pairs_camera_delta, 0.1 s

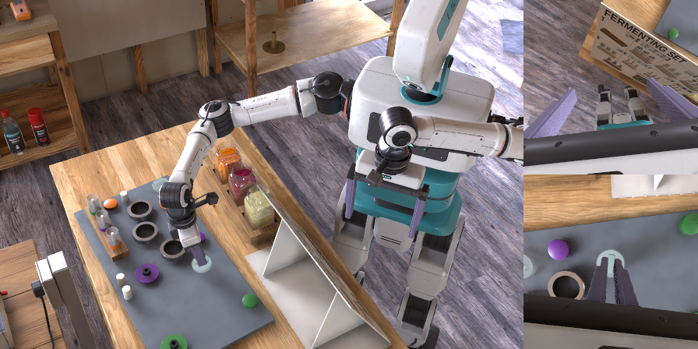R -163 225 1676, 17 68 72, 28 66 -70, 11. L 255 99 1340, 1 72 69, -91 -28 30, 128. Base. Camera 1374, -1 -72 -69

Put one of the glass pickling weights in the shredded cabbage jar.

R: position x=+0 y=-7 z=-6 grip=-11 | L: position x=+0 y=+0 z=+0
